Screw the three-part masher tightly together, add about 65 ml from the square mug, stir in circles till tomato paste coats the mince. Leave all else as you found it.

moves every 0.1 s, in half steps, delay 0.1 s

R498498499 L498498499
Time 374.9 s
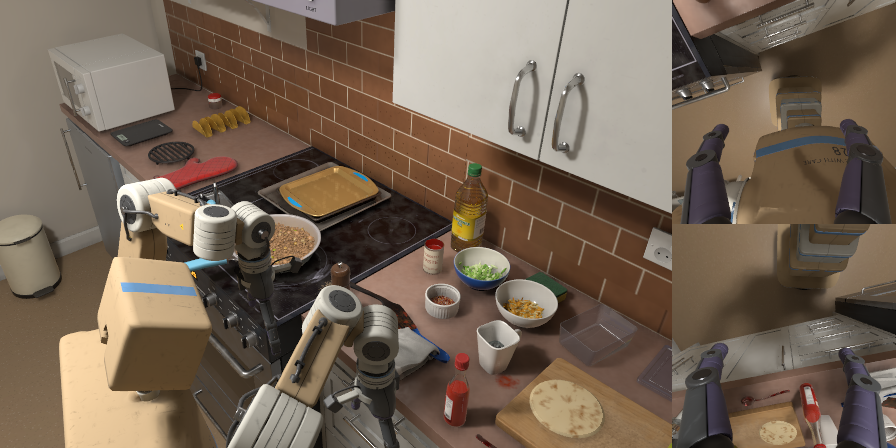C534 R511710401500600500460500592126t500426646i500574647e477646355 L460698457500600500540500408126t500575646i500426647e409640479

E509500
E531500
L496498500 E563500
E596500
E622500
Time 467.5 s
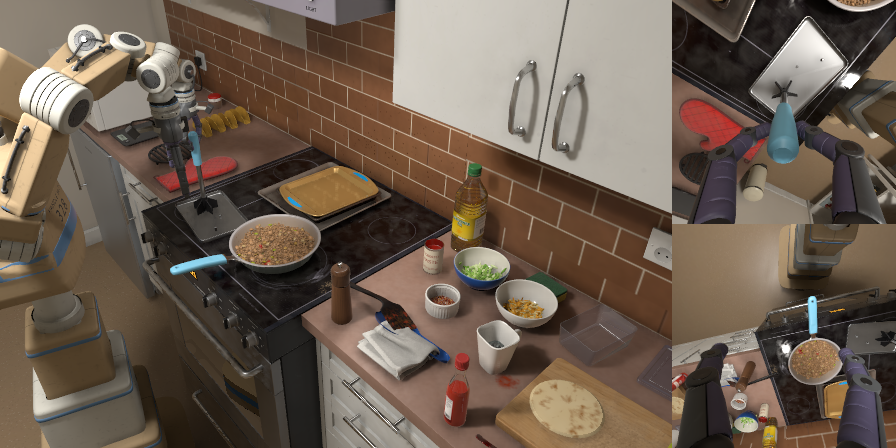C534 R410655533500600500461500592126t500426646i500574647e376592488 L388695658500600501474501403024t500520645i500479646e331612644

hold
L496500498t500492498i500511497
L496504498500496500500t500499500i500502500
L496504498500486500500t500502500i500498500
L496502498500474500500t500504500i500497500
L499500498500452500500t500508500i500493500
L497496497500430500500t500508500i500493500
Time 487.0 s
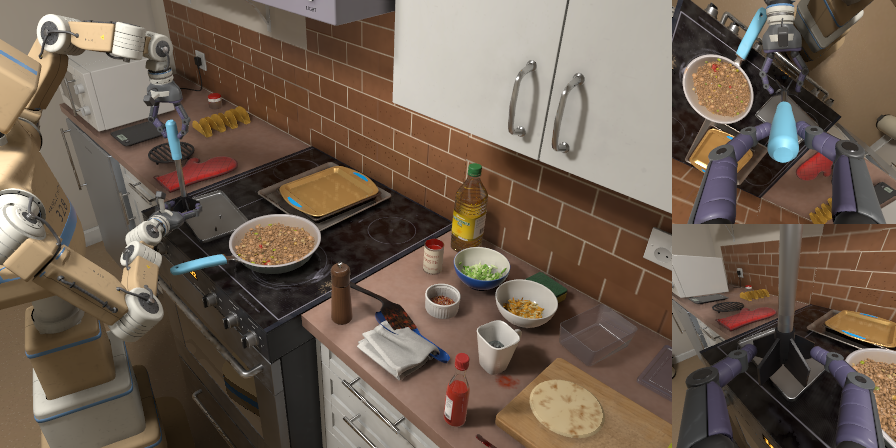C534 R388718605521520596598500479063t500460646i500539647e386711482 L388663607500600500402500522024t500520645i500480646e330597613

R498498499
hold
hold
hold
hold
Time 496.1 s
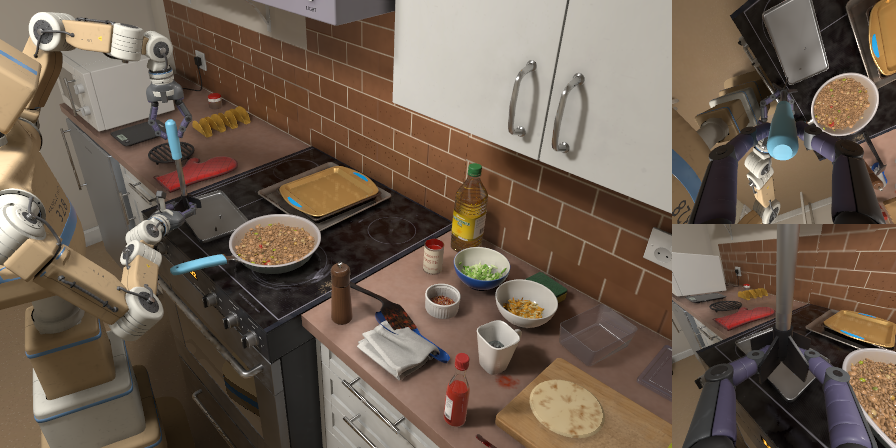C534 R388719605522521595597499478013t500483644i500512646e386711483 L388663608499600500598501518022t500519645i500480646e326594612

Lt500504500i500496500
Lt500510500i500490500
Lt500514500i500488500
Lt500511500i500491500
Lt500504500
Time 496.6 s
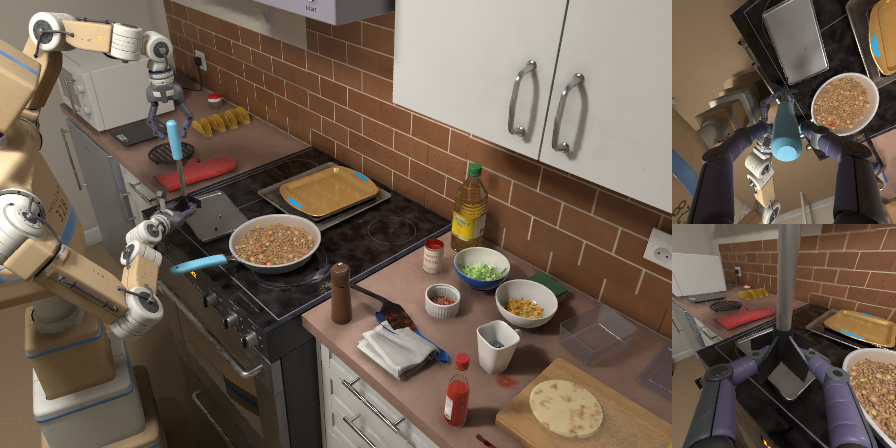C534 R388719605522520595597499478013t500483644i500512646e386711482 L388663608499600500598501518043t500530646i500471646e326594612

hold
hold
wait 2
L496498499500492500500
Rt500526488i500455465 L496498499500482500500
L496498499499458497500
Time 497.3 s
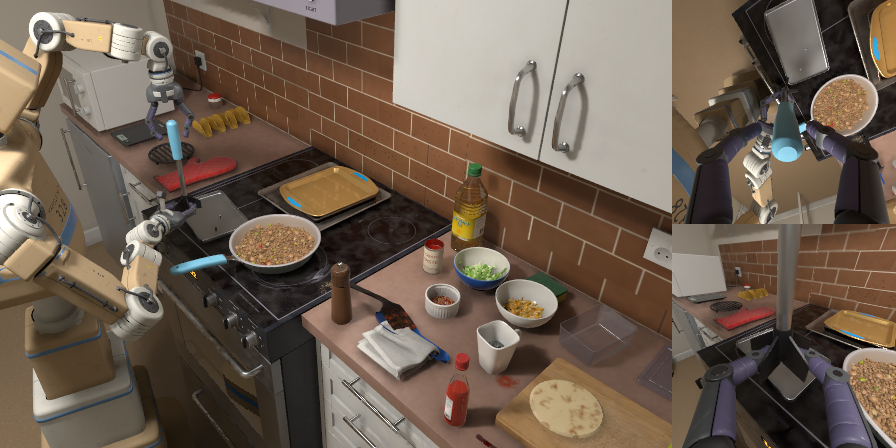C534 R388719605522520595597500478013t500483644i500512646e386711482 L388663607499600500597501522051t500534646i500466646e326595612

L496498499495424496500
L496498501488402492500
L495498502484398484500
L492500504483398475500
L491498501485394463500e464516597
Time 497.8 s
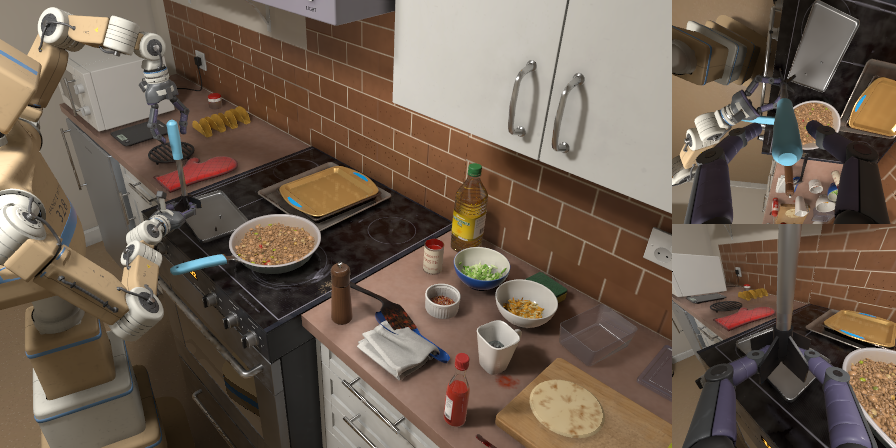C534 R388719605522520595597500478013t500483644i500512646e386711482 L388663607511599494553499585051t500534646i500466646e326597624

L491496497487414457500e460512573
L492496493491444454500
L495500496496472458500
L497500497498490457500
L496500499500498458500
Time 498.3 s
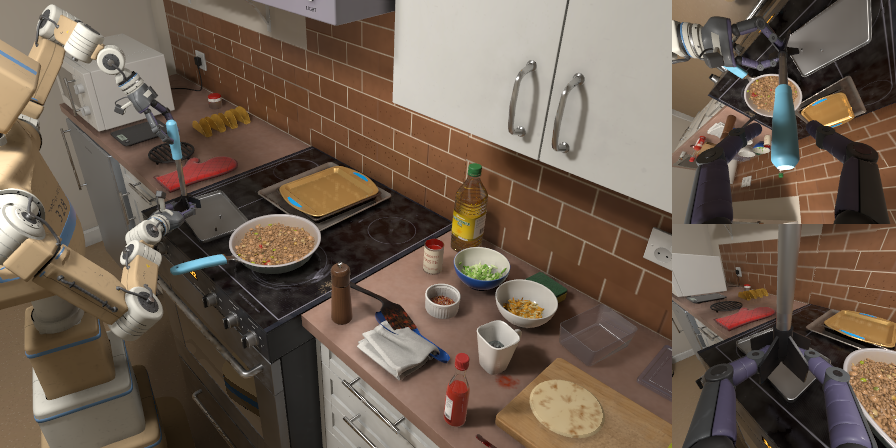C534 R388719605522520595598500478013t500483644i500512646e386711482 L388663608551586501498499600051t500534646i500466646e315600644

L494500498500500458500
L492500497499500460500
L493500495499500466500
L495500496501502473500
L497500497502502482500
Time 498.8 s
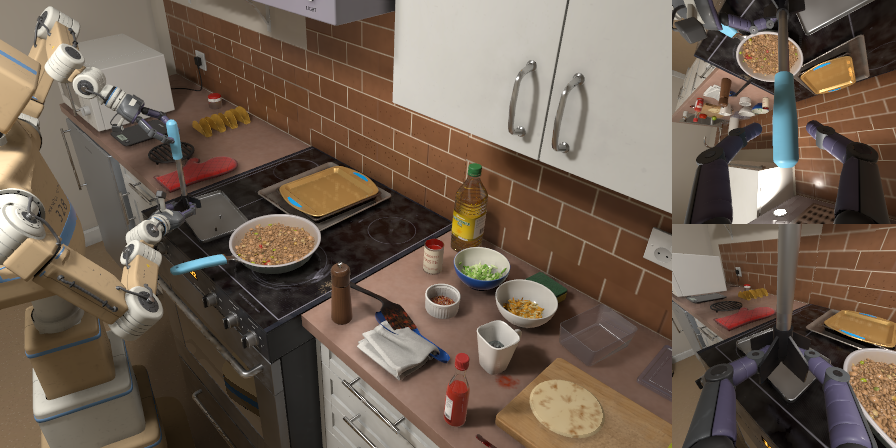C534 R388719605522520595598500478013t500483644i500512646e386711482 L388663608579562501498500600051t500534646i500466646e310603651

L499498497501500492500
hold
L497498497501500498500
L497498497e499498497
L499498497500500500500
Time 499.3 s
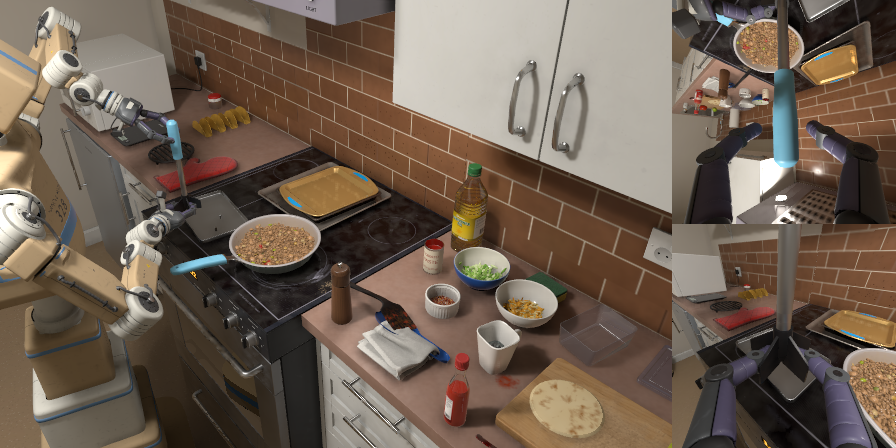C534 R388719605522520595597500478013t500483644i500512646e386711483 L388663608583556501498500600051t500534646i500466646e311603651

hold
hold
L497496497
Lt500496500i500505500
L494498498
Rt500526489i500455464 L493498502t500496500
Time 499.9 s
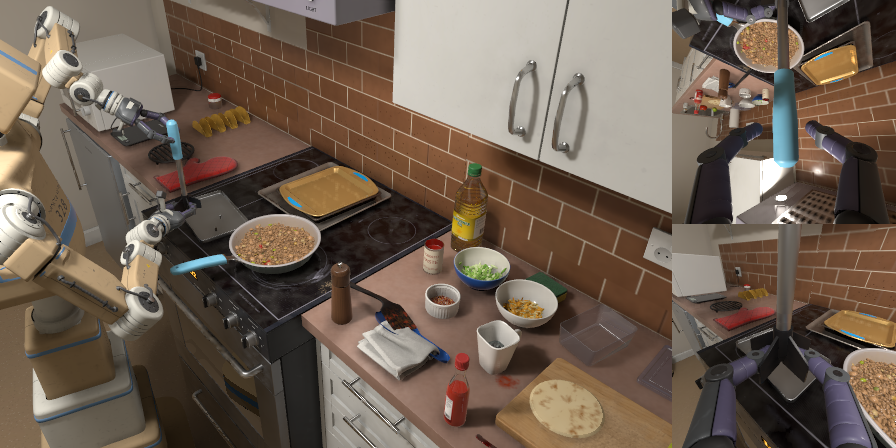C534 R388719605522520595597500478013t500483644i500512646e386711483 L388663608582557501498500600048t500532646i500468646e310603651

Lt500496500i500505500
Lt500496500i500505500
Lt500496500
Lt500496500i500504500
Lt500496500i500504500
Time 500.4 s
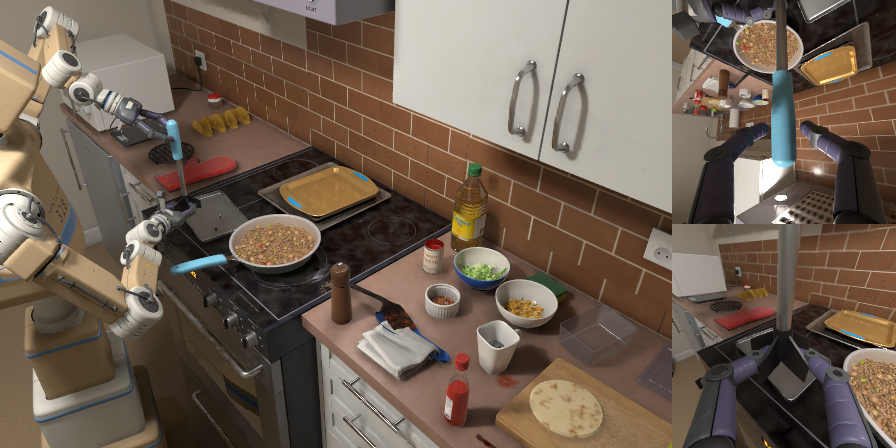C534 R388719605522520595597500478013t500483644i500512646e386711482 L387663608582557501498500600035t500526646i500475646e309603651

Lt500496500i500504500
Lt500496500i500504500
Lt500496500i500504500
Lt500499500i500501500
Lt500488496i500519493
Lt500477489i500535482
Lt500469483i500544472
Lt500470484i500543474
Lt500470484i500543473
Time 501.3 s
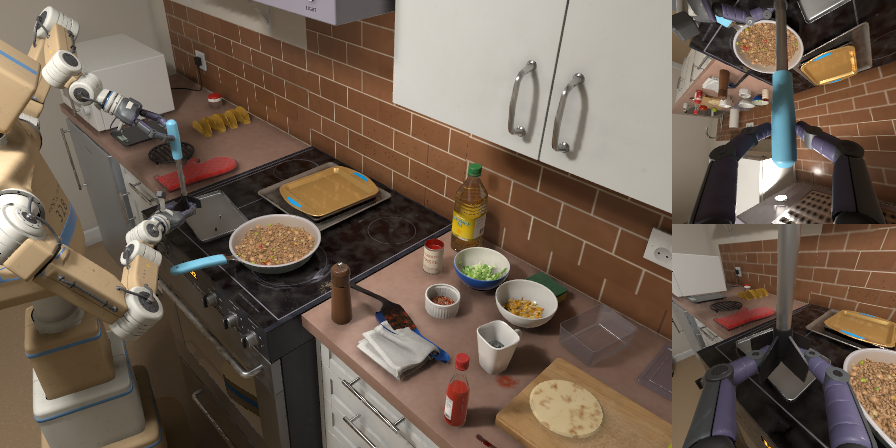C534 R388719605522520595598499478013t500483644i500512646e386711483 L387663608582557501498500600022t500519645i500480646e309603651

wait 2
L498496495
hold
L499496496
Rt500525489i500455463
hold
L497496497
Rt500513495i500473485
Rt500501500i500499500
Rt500498500i500502500
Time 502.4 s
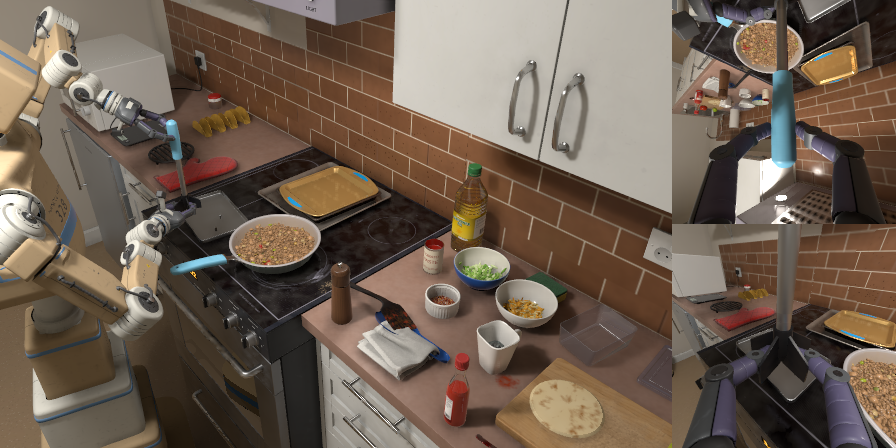C534 R388719605522520595598500478014t500482644i500513647e386711482 L387663608582557501498500600022t500519645i500480646e310603651

Rt500496500i500503500
Rt500489501i500513500
Rt500473501i500528499
Rt500466501i500534499
Rt500479500i500524499
Rt500494500
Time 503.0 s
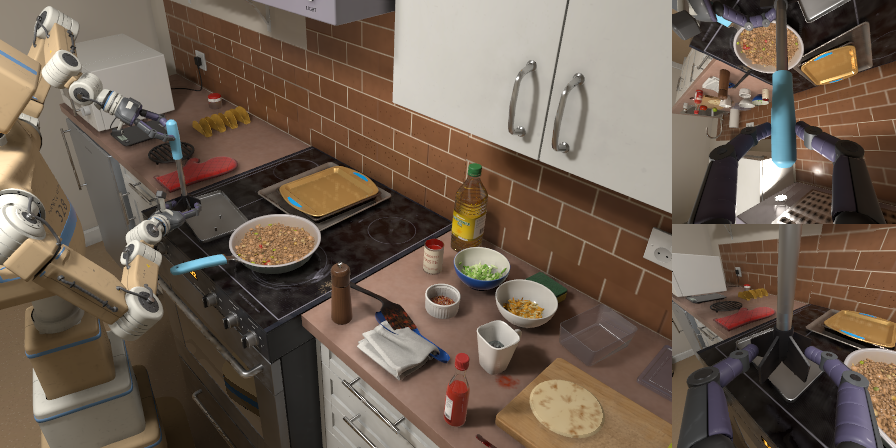C534 R388719605522520595597500478066t500456646i500538647e386711482 L387663608582557501498500600022t500519645i500480646e310603651

Ri500504500
hold
hold
hold
hold
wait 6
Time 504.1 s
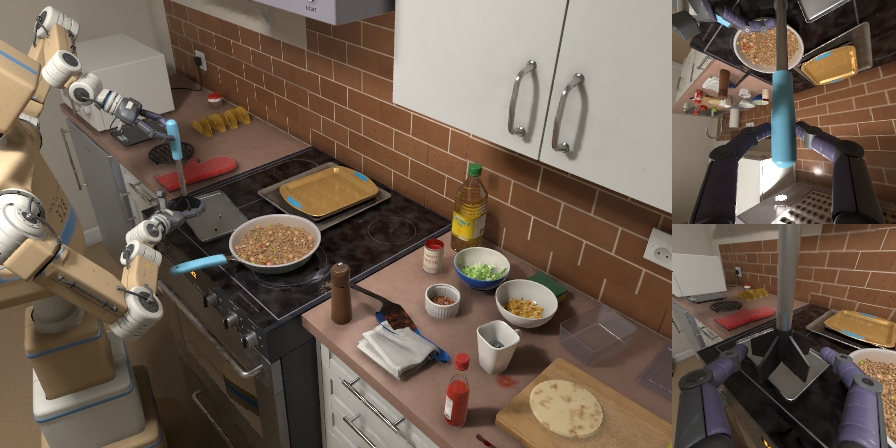C534 R388719605522520595597500478085t500449646i500550647e386711482 L387663608582557501498500600022t500519645i500480646e310603651

hold
hold
R496494486
R492490470
R487486447
R486484425500504500500
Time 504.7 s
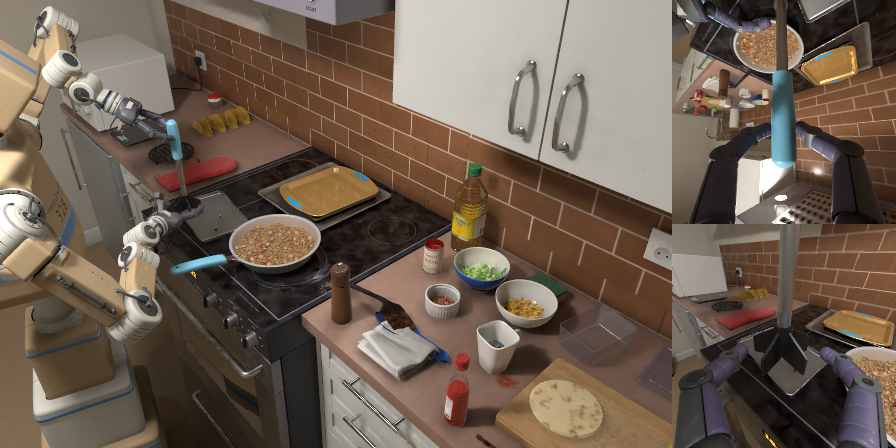C534 R387718601522520595598499478084t500449646i500550647e386712480 L387663608582557501498500600022t500519645i500480646e310603651

R506482417500508500500e502492429
R542484423498512499500
R572486434497518501500 L500498500
R586488443497522501500 L504498506
R588488448497522501500 L504498508
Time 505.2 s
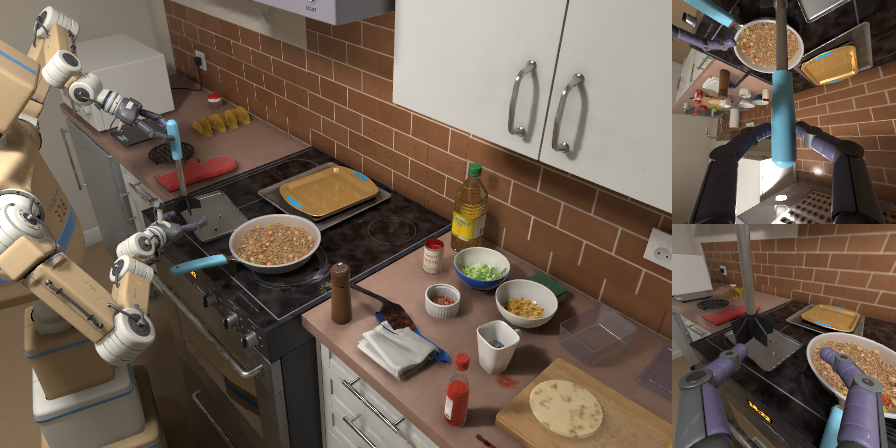C534 R397714581532522592594500467084t500449646i500550647e387708462 L388663608582557501498500600022t500519645i500480646e310603651

R586488449496522501500e521466465 L503498510500498500500
R587488446496524501500e521464465 L503498510
R584488442497524501500 L504498508
R581488437497524503500 L504496508
R578488434497524503500 L503496510
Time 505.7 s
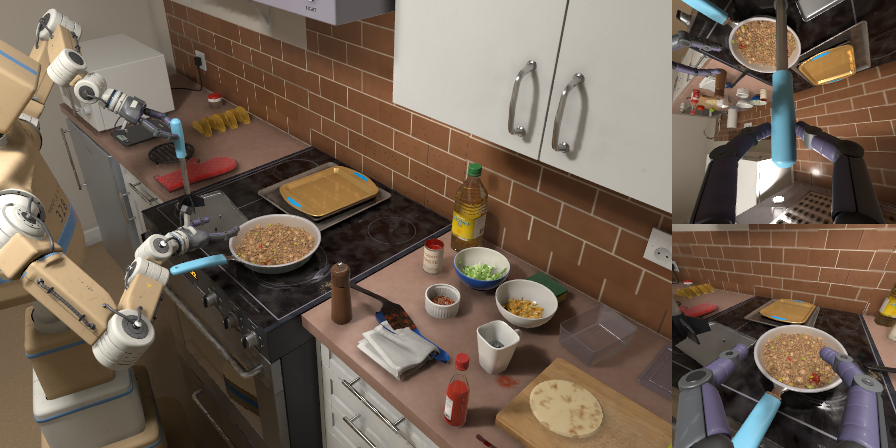C534 R422712566551526582585500448084t500449646i500550647e392700451 L390664611582557502498500600022t500519645i500480646e310605653

R573488430497524501500 L504498512
R569488429496524501500e504462463 L505500515500498500500
R567488424495524502500 L507498515
R564488421497524503500 L509498516
R561488417497524503500 L509498516500498500500
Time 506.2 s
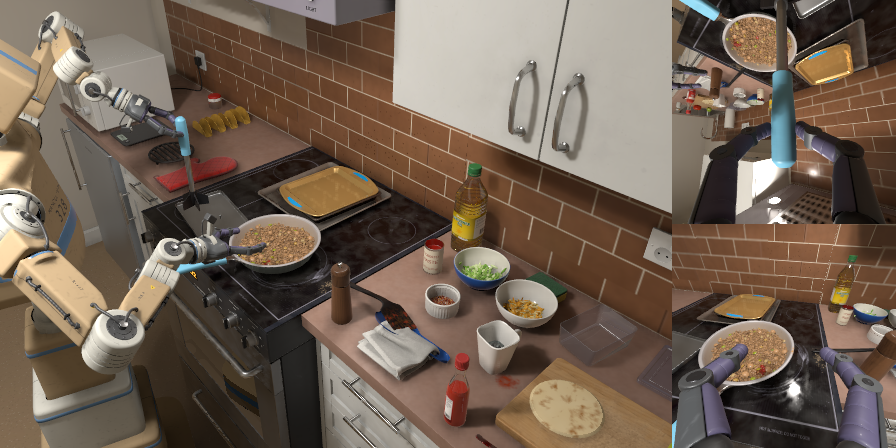C534 R443709545567530568571500430084t500449646i500550647e392689440 L392664615582557503497500600022t500519645i500480646e309608656

R554488417497524503500 L507498515
R552488412497524503500 L507498515501498498500
R549490409497524503500 L507498515
R543490409499524504500 L507498515500498500500
R539488406499524504500e485456465 L507500517
